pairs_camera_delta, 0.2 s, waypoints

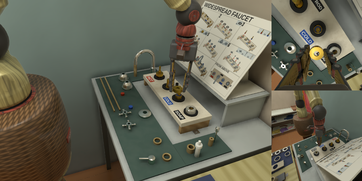R 167 -18 841, -1 84 55, 96 16 -22, 34. Camera 599, -1 -84 -55

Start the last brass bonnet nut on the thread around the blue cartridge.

position x=+6 y=-15 z=+10 rotation rx=+0.4 ry=-8.0 rz=-5.2 grip=-6
